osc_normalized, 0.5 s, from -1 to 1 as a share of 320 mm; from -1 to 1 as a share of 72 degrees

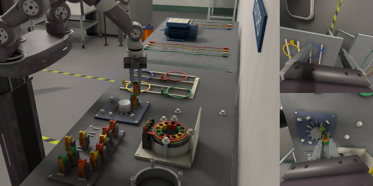R 522 9 144, 1 0 -100, 96 27 1, 21. L 297 475 189, 0 0 -100, 0 100 0, 94. Base. Camera 893 -1087 687, -27 85 -46, 95 30 -1

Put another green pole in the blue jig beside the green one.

[-0.016, -0.001, -0.158, 0.001, 0.007, 0.000, 0.72, 0.000, 0.000, 0.000, 0.000, 0.000, 0.000, -1.00, 0.000, 0.000, 0.000]
